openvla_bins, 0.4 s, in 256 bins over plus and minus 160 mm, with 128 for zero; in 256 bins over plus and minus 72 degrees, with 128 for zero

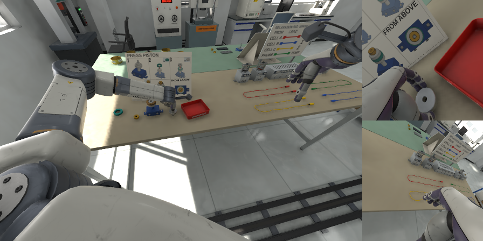R 384 -110 410, 0 66 75, 37 -70 61, 96, tips 15 -12 123, 21 106 124, 4 106 125, -13 107 122, -28 104 102. L -52 -65 772, 0 66 75, 6 75 -66, 49, tips 15 -15 124, 23 -79 125, 6 -79 125, -10 -42 56, -21 -42 51. Head 22 49. Camera 1373, 0 -66 -75

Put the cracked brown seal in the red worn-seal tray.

128 128 128 128 128 128 255 128 128 128 128 128 128 128 128 128 128 128 128 128 128 128 128 128 128 128 128 128 154 128 130 128 128 126 128 128 126 128 128 129 134 128 130 133 128 128
